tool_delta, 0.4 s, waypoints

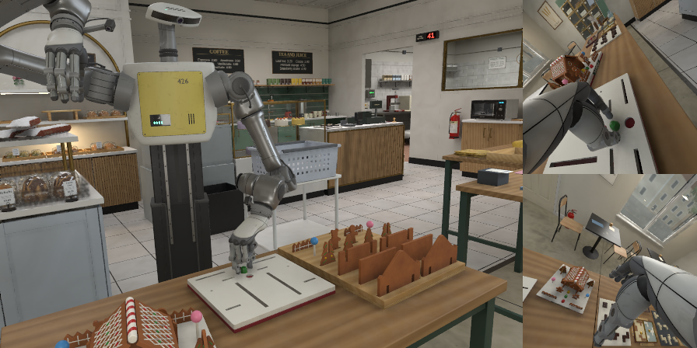R -388 -25 822, 0 100 0, 23 0 -97, 104, tips 9 -10 133, 25 112 135, 7 113 135, -11 113 131. L -67 458 1015, -1 100 -2, 64 2 77, 16, tips 15 -28 134, 16 -73 136, 7 -46 73, -11 -44 67. Base. Camera 1298, -1 19 98, 100 4 0

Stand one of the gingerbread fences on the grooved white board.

R500500500 L500500497500500500501t501500500i500499500m499499506r500500504 B500500500
